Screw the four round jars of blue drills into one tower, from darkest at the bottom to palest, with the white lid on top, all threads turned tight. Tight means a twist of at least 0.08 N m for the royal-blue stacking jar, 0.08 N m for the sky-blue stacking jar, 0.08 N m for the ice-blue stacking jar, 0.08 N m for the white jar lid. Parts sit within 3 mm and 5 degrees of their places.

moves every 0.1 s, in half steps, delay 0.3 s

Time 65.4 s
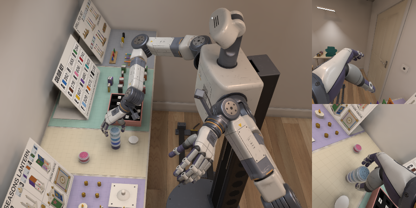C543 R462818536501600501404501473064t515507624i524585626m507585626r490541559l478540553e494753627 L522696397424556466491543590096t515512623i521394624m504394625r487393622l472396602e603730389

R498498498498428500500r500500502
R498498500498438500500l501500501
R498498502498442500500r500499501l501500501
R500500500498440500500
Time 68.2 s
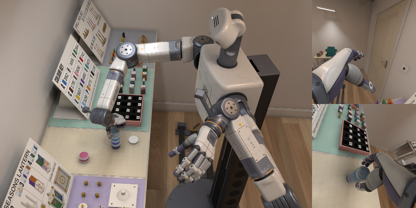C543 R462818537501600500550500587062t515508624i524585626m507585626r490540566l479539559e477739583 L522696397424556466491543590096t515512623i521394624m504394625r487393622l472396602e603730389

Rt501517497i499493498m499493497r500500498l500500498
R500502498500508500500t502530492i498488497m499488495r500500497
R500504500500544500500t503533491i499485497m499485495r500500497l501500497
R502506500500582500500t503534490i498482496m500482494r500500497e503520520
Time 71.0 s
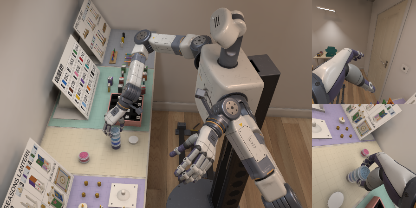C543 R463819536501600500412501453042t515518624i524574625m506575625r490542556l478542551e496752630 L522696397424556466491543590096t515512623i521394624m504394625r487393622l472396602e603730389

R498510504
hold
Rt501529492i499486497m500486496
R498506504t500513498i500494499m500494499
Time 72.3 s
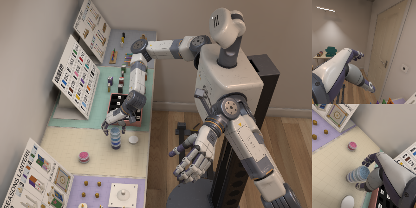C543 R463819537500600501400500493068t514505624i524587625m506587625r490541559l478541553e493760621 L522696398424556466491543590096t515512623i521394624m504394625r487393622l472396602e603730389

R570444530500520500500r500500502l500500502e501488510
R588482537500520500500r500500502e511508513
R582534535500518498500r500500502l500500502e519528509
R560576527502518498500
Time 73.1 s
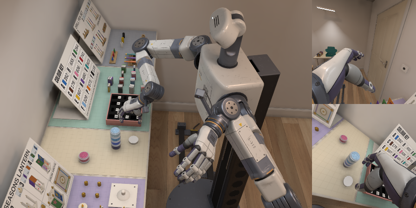C543 R483810545500600500401500517068t515505624i523588625m506588625r490540566l478539559e495761623 L522696398424556466491543590096t515512623i521394624m504394625r487393622l472396602e603730389

R500544500500508500500
R500518500
hold
hold
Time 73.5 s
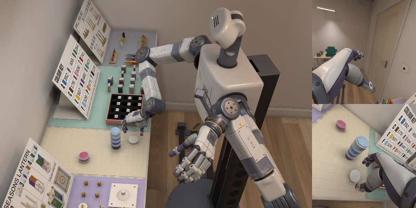C543 R484830546500600500405500530068t515505624i523588625m506588625r490540566l478539560e499771620 L522696397424556466491543590096t515512623i521394624m504394625r487393622l472396602e603730389

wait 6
Li501500500r500505501
Lm501500500r500528499l501515506
Li502500500m502500500r501560478l505546502
Lr502558452l507563477
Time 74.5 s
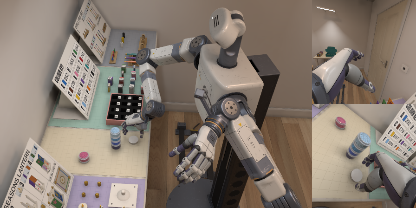C543 R484832546501600500405501531068t515505624i523588625m506588625r490540566l478539560e499772620 L522696397424556466491543590096t515512623i521394624m504394625r487393622l472396602e603730389

Lr504532448l506546454
Lr502507468l503517460
Lr500500489l501501482
Ll500498495
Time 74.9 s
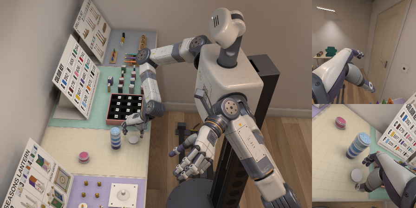C543 R484832546501600500405501531068t515505624i523588625m506588625r490540566l478539560e499772620 L522696397424556466491543590096t515512623i523395624m506394625r490459587l477455593e603730389

R498506500 Lr500500499l500499497
R498524500500502502500 Ll500499497
R500540500
R500546500 Ll501500499
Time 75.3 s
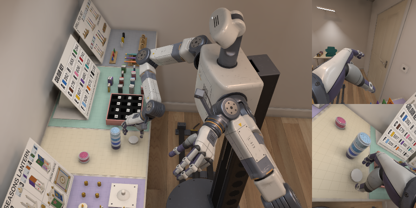C543 R484832546501600500405501531068t515505624i523588625m506588625r490540566l478539560e499772620 L522696397424556466491543590096t515512623i523394624m506394625r490460567l478462563e603730389

R500538500
R500520500
Re496496498
hold
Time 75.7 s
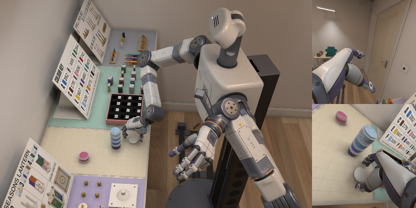C543 R484840546500600500405500532068t515505624i523588625m506588625r490540566l478539560e501775619 L522696397424556466491543590096t515512623i523394624m506394625r490460566l479461560e603730389

hold
R500500498t500510500i500490500m500491500
R500502498t500513500i500488500m500488500
Rt500512500i500488500m500488500
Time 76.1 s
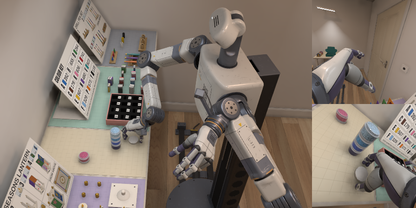C543 R484842546500600500405500532068t515505624i523588625m506588625r490540566l478539560e501775619 L522696397424556466491543590096t515512623i523394624m506394625r490460566l479461560e603730389

Rt500510500i500488500m500488500
Rt500499500i500499500m500499500
R500496500t501512498i499496499m500496498r500500499l501501499
R500472500t502527494i499491498m500491496r500500497l501501497
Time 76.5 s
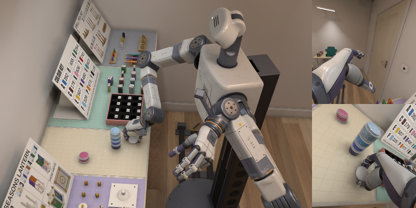C543 R484842546500600500405500532046t515516624i524576625m506576626r490540566l478539560e501775618 L522696397424556466491543590096t515512623i523394624m506394625r490460566l479461560e603730389

R500442500500494500500t503535490i499485496m500486495
R500410500500468500500t502532491r500500497l501500497
R498392500500438500500t503534490i498481496m500482495r500500497e483416557
R490384497500412500500l500500498e490388577
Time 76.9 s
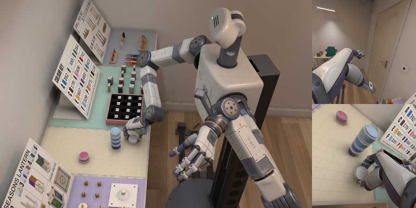C543 R484838545500600500405500531043t515518624i524575625m506575625r490540564l479540558e501775619 L522696397424556466491543590096t515512623i523394624m506394625r490460566l479461560e603730389

R479392491502398498500r500500497l500500498e507384582
R457418478502396498500e512398565
R434444466500402498500r500501497l500501498e502416534
R432468466498412498500e493430512
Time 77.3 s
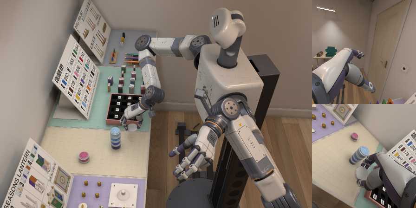C543 R483816545500600501402500482042t515518624i525574625m506575625r490540561l479540555e498759629 L522696397424556466491543590096t515512623i523394624m506394625r490460566l479461560e603730389

R444486473496422500500e488444499
R459498480498430500500r500501498l500501498
R469500488498432500500
R484498493498432500500
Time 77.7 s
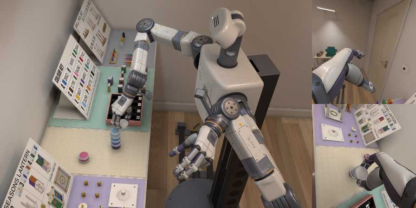C543 R471805539500600502435501424042t515518624i525574625m506575625r490541558l478541553e498740638 L522696397424556466491543590096t515512623i523394624m506394625r490460566l479461560e603730389

R494500498498432500500r500502499
R498500500500430500500
R500500500500422500500e487544475
R502500498500414498500
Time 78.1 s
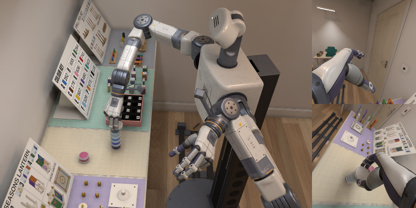C543 R466805537500600501479501402042t515518624i525574625m506575625r490542556l478542551e495733635 L522696398424556466491543590096t515512623i523394624m506394625r490460566l479461560e603730389

R502502500500406498500
R500500498500396500500
R500500498500388500500
R500500500500388500500e459502408
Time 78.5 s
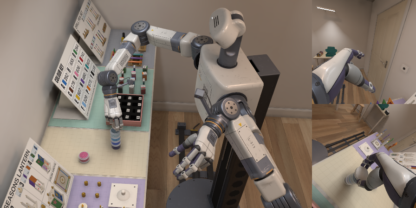C543 R466805537500600501536500407042t515518624i525574625m506575625r490543556l478542551e491739630 L522696398424556466491543590096t515512623i523394624m506394625r490460566l479461560e603730389

R500500500502390500500
R500500500502388502500e467478406
R500502500502388502500
R498500500502390502500e482480421
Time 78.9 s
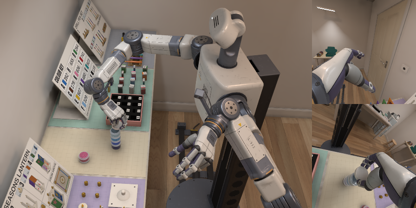C543 R466805537500600499592500460042t515518624i525574625m506575625r490543556l478542551e483742613 L522696397424556466491543590096t515512623i523394624m506394625r490460566l479461560e603730389

R498500500502388500500e486472429
R498500500502388502500e489448439
R500502502502398502500e491452450
R500500502502414502500e496458468
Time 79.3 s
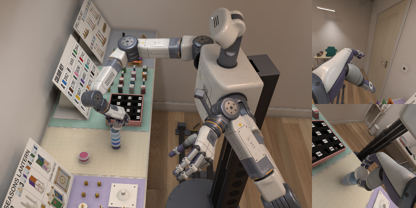C543 R466805536500600499596500529042t515518624i525574625m506575625r490543556l478542551e478739595 L522696397424556466491543590096t515512623i523394624m506394625r490460566l479461560e603730389

R500500502502444500500
R498498500500476500500
hold
hold
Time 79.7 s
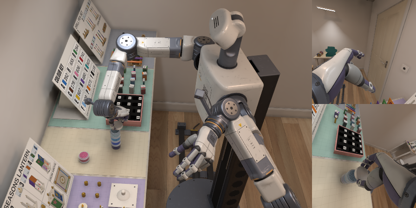C543 R466805536500600500546500589042t515518624i525574625m506575625r490543556l478542551e476730585 L522696397424556466491543590096t515512623i523394624m506394625r490460566l479461560e603730389

hold
hold
L500504498
L496508496500500498500
L494512494500502496500
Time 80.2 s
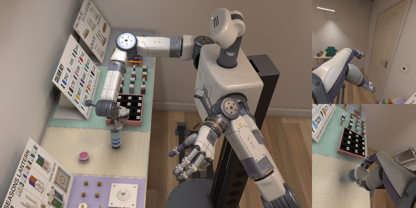C543 R466805536500600500541500591042t515518624i525574625m506575625r490543556l478542551e476729584 L522696397424556466491543590096t515512623i523394624m506394625r490460566l479461560e603730389

L492516492502502494500
L491522490502504494500
L487526491502504492500e502522500
L485532491502506492500e498528502
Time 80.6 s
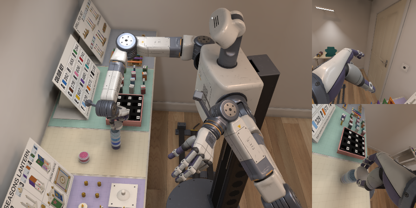C543 R466805537500600500541500591042t515518624i525574625m506575625r490543556l478542551e476729584 L521698397425557467493543590096t515512623i523394624m506394625r490460566l479461560e603731389

L481536491504506492500e500526502
L477544491503508490500e500528504
L473550491503510488500e498532504
L470554494505512490500e496536506
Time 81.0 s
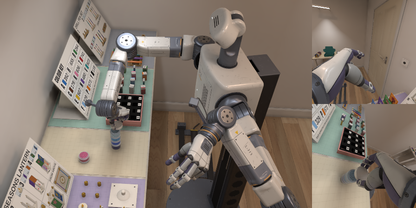C543 R466805537500600500541500591042t515518624i525574625m506575625r490543556l478542551e476728584 L518704395427562470498542591096t515512623i523394624m506394625r490460566l479461560e604735389

L464560498507514490500e492538506
L458568502508514492500e492546506
L452576509510516491500e486546509
L449582515512516493500e487548511
